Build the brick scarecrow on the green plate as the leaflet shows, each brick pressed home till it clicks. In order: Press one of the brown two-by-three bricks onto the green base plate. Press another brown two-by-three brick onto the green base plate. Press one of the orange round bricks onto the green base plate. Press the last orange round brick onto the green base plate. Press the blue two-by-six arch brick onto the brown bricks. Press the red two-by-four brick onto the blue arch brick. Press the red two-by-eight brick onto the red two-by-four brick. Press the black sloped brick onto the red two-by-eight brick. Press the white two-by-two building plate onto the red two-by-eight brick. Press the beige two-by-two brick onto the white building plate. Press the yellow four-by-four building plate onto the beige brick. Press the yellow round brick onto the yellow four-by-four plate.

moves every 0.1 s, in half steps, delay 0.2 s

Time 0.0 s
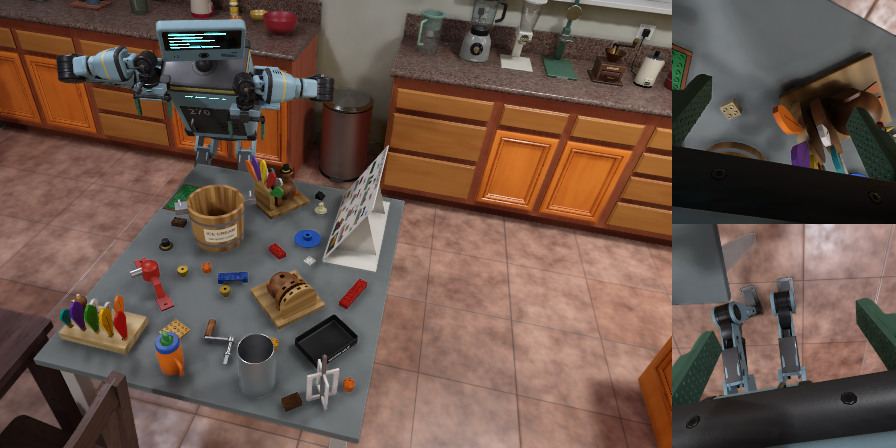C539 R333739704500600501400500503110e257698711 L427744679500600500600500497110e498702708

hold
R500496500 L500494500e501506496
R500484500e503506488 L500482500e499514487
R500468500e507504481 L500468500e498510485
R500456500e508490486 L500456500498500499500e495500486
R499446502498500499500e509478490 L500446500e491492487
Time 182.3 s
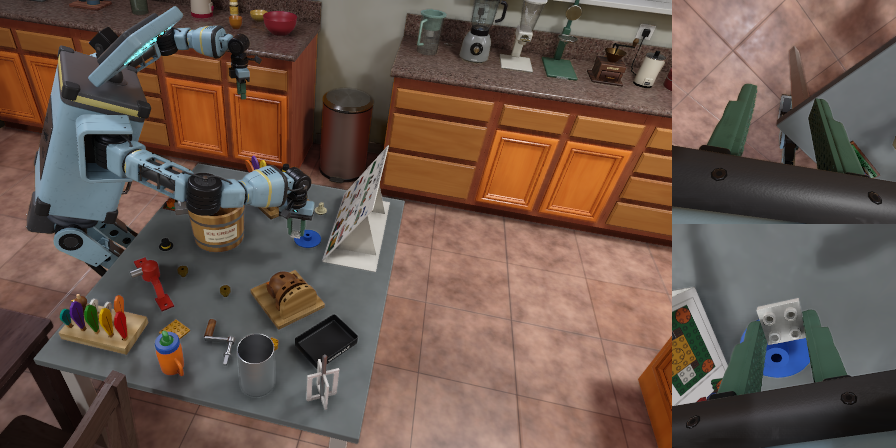C539 R481776580501600500401501511031e418709536 L413732745500600501541501409044e337680754

R459460533500464502500
R459460531500464502500
R459462531500464500500
R457462531498462500500
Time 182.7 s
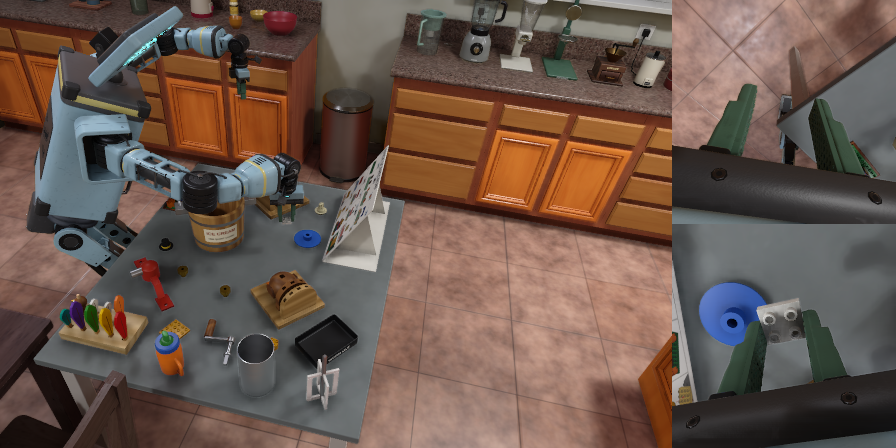C539 R471767587500600500402500482031e416705532 L413732745500600501541501409044e337680754

R459460533498462502500
R459460533500464502500
R457462531500464502500e500482500
R457462531500462502500
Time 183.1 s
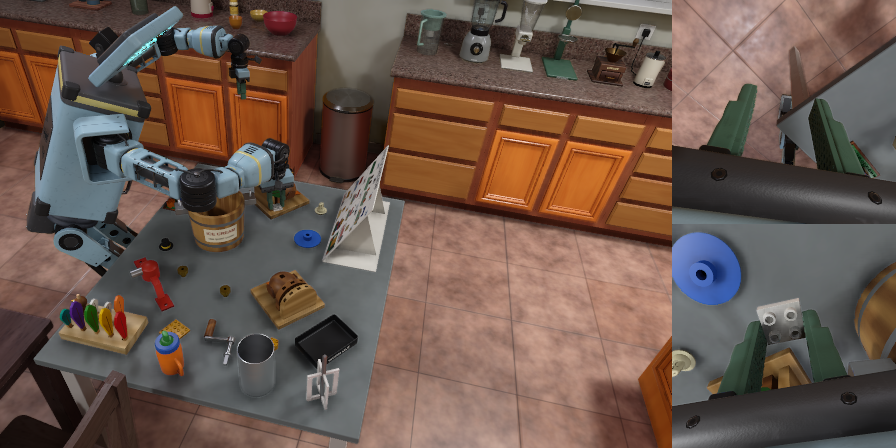C539 R462758593500600499411500455031e416702531 L413732745500600501541501409044e337680754

R459462533500462500500
R457464533500464500500
R457466533498464502500
R457468535498464502500
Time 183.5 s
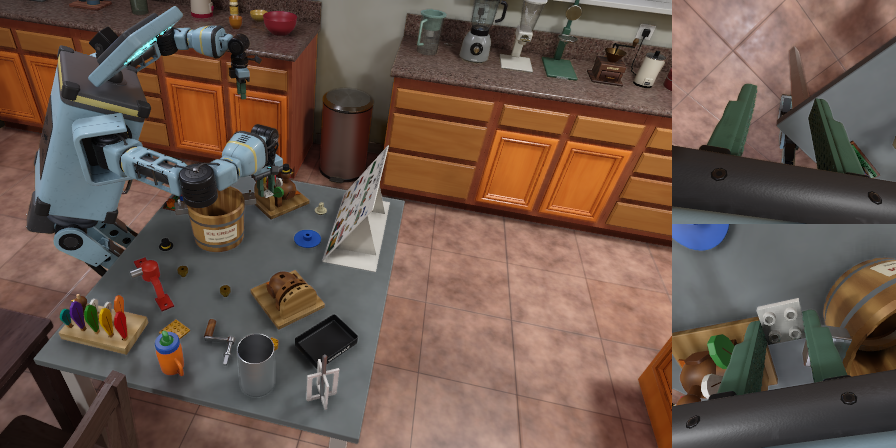C539 R453750600500600500427500432031e416699532 L413732745500600501541501409044e337680754

R455470534500462500500
R455472534500462500500
R453476536500464502500e509484521
R452490538500464502500
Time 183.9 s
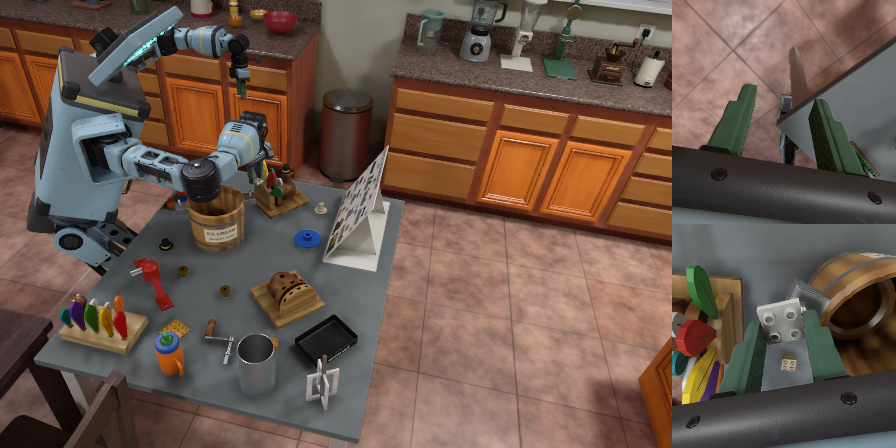C539 R443743608500600499449499414031e418696535 L413732745500600501541501409044e337680754

R452502538500462500500
R450510539500462500500
R450516539500464502500
R450520539500464502500
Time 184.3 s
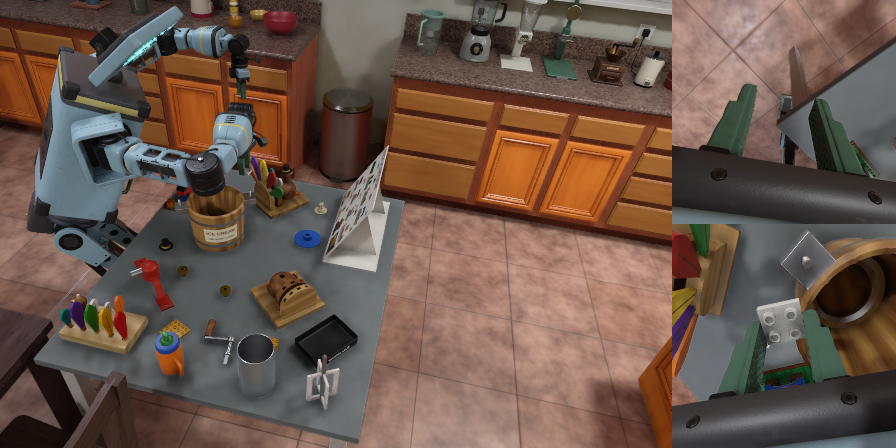C539 R432740616500600499475499403031e420695540 L413732745500600501541501409044e337680754

R451520536498464500500
R451520536498462500500
R450522539500462500500e512506538
R450524539500464502500e511504543
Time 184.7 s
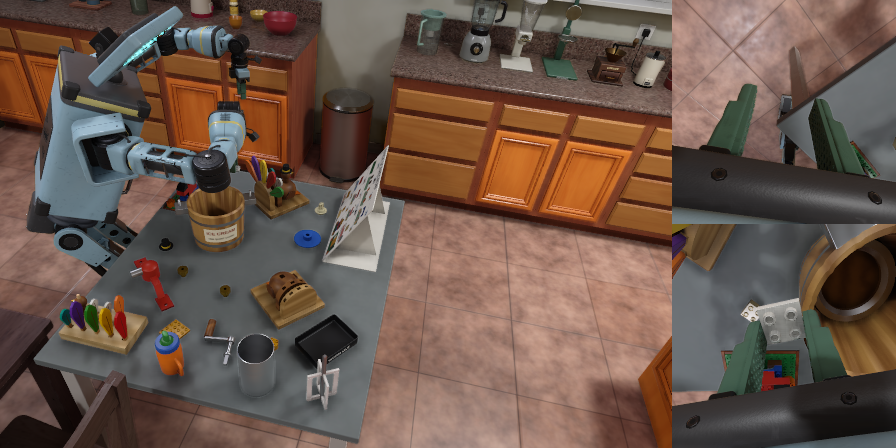C539 R421744624500600498503498400031e423696548 L413732745500600501541501409044e337680754

R452522538500464502500
R451524536500462500500
R451524536500462500500
R451524536500464500500
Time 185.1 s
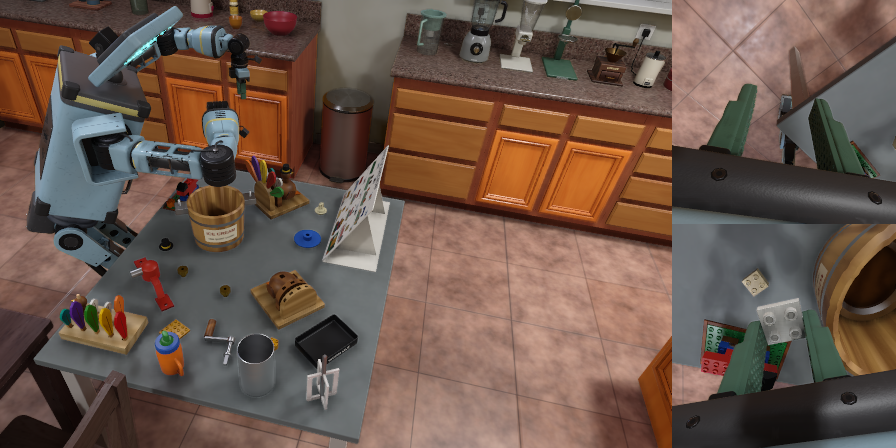C539 R410749632500600498531498405031e426698557 L413732745500600501541501409044e337680754

R450524539500464500500
R452524538500462502500
R451524536500462502500
R453524534500464500500
